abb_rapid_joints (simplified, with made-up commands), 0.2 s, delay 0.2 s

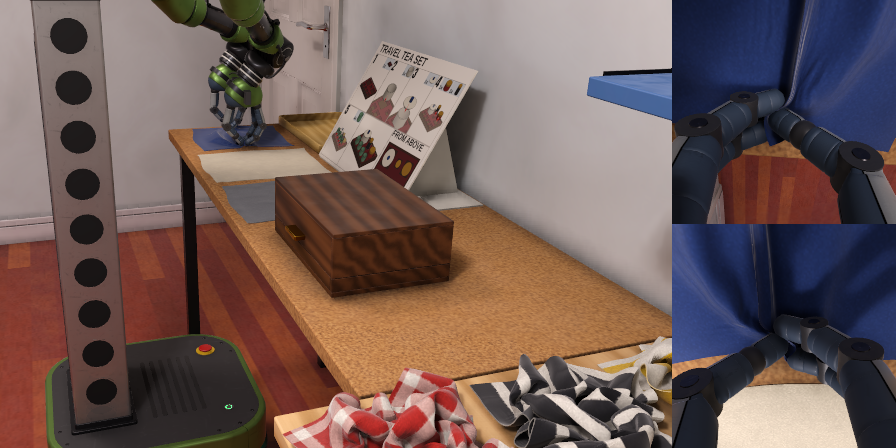R joints -56 23 38 34 -84 43, 270 174 797, 0 7 -100, 100 0 0, 0, tips 0 -6 142, 12 2 146, -12 9 141. L joints 30 -7 76 -16 -106 -30, 272 354 798, 0 -7 -100, -100 -1 0, 0, tips 0 -2 143, 12 -8 148, -12 -16 143. Torso joints 811. Base. Camera -164 -1586 1263, 34 87 -35, 94 -35 3
T_ROB_R: MoveAbsJ [-55.6,22.6,37.8,34.1,-84.1,43.0], v10, fine, tool0;
T_ROB_R: g_MoveTo 0.0;
T_ROB_R: Set_thumb [0.0,-6.1,142.1];
T_ROB_R: Set_index [11.5,1.9,146.4];
T_ROB_R: Set_middle [-11.5,8.8,140.9];
T_ROB_L: MoveAbsJ [29.6,-6.7,76.2,-16.2,-106.3,-30.1], v10, fine, tool0;
T_ROB_L: g_MoveTo 0.0;
T_ROB_L: Set_thumb [0.0,-1.8,143.0];
T_ROB_L: Set_index [11.5,-8.5,148.1];
T_ROB_L: Set_middle [-11.5,-15.7,143.1];
Set_torso [811.3];
Set_base [0.0,0.0,0.0];

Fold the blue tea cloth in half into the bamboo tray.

T_ROB_R: MoveAbsJ [-57.3,16.5,52.8,31.1,-87.9,49.2], v300, fine, tool0;
T_ROB_R: Set_thumb [0.0,13.8,130.0];
T_ROB_R: Set_index [11.5,-20.7,133.9];
T_ROB_R: Set_middle [-11.5,6.9,140.0];
T_ROB_L: MoveAbsJ [31.3,-11.1,85.5,-15.3,-106.3,-32.7], v200, fine, tool0;
T_ROB_L: Set_thumb [0.0,-24.2,127.8];
T_ROB_L: Set_index [11.5,20.3,133.8];
T_ROB_L: Set_middle [-11.5,-9.6,141.1];
